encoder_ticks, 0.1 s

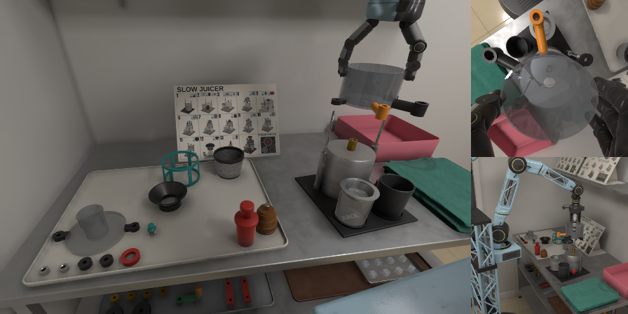R joints 28 12 9 108 -2 60 -68, 597 -190 392, 0 0 -100, 63 78 1, 133, tips 0 -79 176, 30 71 178, 0 77 178, -30 71 179. Torso joints 581. Camera 83 333 500, 83 -24 -51, -28 -96 1
2362,2187,2153,3273,2026,2732,1269,133,0,-79,176,30,71,178,0,77,178,-30,71,179,581

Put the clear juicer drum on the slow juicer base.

2361,2189,2152,3279,2022,2723,1273,118,0,-68,179,30,65,179,0,65,179,-30,67,179,581
